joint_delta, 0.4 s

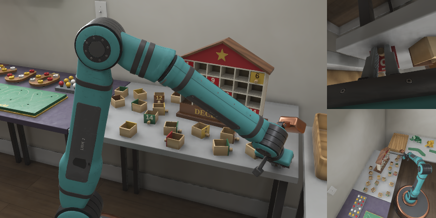R joints 61 7 118 53 43 -93, 499 -529 17, 66 -4 -75, 7 100 0, 13. Base. Camera -515 -685 671, 77 47 -43, 52 -85 1

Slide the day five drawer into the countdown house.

R489464488462524559496 B500500500
